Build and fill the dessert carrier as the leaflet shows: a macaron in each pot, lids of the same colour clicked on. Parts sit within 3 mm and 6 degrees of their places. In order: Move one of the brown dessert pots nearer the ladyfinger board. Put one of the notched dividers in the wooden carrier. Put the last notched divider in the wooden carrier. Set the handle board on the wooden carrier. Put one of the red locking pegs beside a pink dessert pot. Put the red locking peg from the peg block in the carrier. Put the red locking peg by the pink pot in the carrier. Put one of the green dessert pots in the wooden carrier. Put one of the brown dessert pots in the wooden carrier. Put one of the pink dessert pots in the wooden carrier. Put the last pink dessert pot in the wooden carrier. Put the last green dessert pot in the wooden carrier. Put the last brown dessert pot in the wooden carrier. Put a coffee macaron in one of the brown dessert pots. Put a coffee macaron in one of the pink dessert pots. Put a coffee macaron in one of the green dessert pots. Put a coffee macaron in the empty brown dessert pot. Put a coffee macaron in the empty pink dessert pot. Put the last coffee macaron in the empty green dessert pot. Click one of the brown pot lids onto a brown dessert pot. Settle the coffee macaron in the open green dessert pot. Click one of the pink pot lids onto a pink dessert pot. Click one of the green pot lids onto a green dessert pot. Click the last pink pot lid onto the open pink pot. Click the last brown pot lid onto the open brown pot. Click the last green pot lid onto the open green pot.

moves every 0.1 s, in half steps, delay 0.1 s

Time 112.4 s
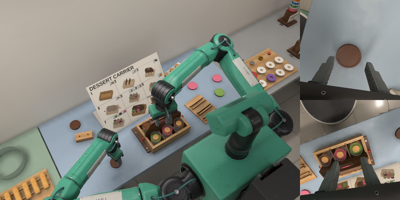C553 R510751416499600501405499468042e577707479 L450810392500600500426500567061e418731308

R515488600499536498500e567498531
R512502614500544500500
R511510621500548500500
R511512627500552500500
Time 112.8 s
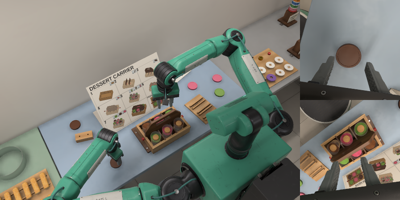C553 R512751440500600500400500498042e592708486 L450810392500600500426500567061e418731308

R512514625500554500500
R512512623502554499500
R510512624502554499500
R510512624502556499500e536508509
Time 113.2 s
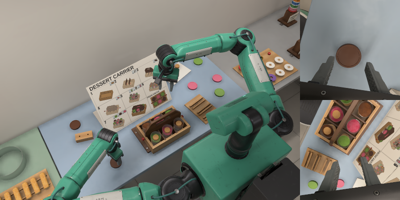C553 R514754467500600500408500538042e603712490 L450810392500600500426500567061e418731308

R510514625502556499500e526506506
R510512625503556501500
R510512625503556501500
R510514624500554500500
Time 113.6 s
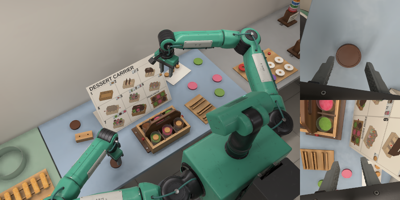C553 R516757491500600500428500569042e608714491 L450810392500600500426500567061e418731308

R509516622500552500500
R510518624503550501500
R508528614503544501500
R507544601503540501500
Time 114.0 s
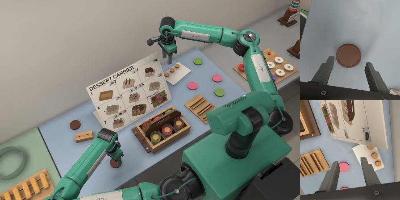C553 R518761520500600499462501593042e606718492 L450810392500600500426500567061e418731308

R506562582502536499500
R505580560502532499500
R503596540503528501500
R502612521503526501500
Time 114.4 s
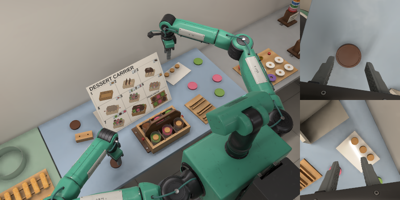C553 R519775534501600499484501599042e602726493 L450810392500600500426500567061e418731308

R501618508503518501500
R500612500501508502500e492552501
R501594497
R501570497
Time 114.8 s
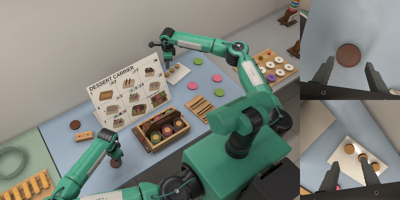C553 R518802536500600499495501600042e601737493 L450810392500600500426500567061e418731308

R503542497
R504516498
hold
hold
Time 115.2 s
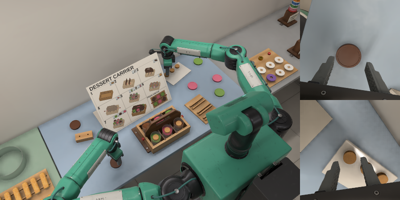C553 R519808536500600500495500600042e601740493 L450810392500600500426500567061e418731308

hold
hold
R501514497
R501530497
R503536497
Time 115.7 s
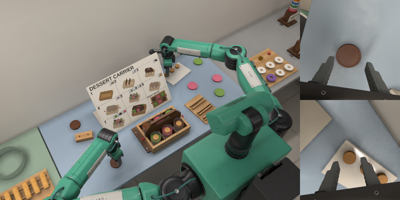C553 R518810536500600500495500600042e601742493 L450810392500600500426500567061e418731308

R504528498
R504516498
R502504499
hold
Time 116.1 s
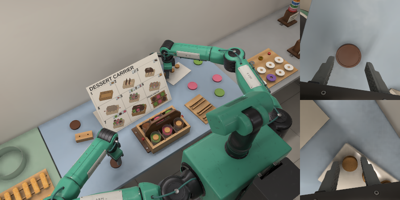C553 R518815536500600500495500600042e600744493 L450810392500600500426500567061e418731308

hold
R502498499500500500486
hold
hold
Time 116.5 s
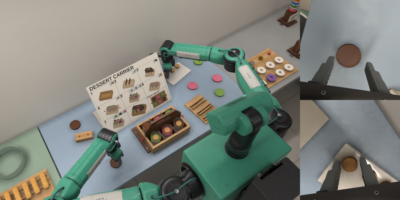C553 R518815536500600500495500600029e600744493 L450810392500600500426500567061e418731308

hold
R504494498
R504476498
R502452499
R502422499
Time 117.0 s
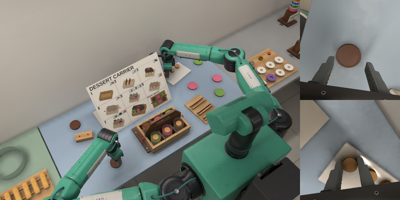C553 R519812536500600500495500600029e601741493 L450810392500600500426500567061e418731308

R502398499
R503382497500504500500
R503378492500510500500
R509392481500514500500
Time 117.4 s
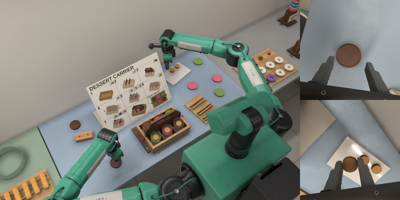C553 R519790535500600500497500600029e603730493 L450810392500600500426500567061e418731308

R514406466499516498500
R520428449499516498500e525454498
R523448434500518500500e537464500
R530472416500522500500
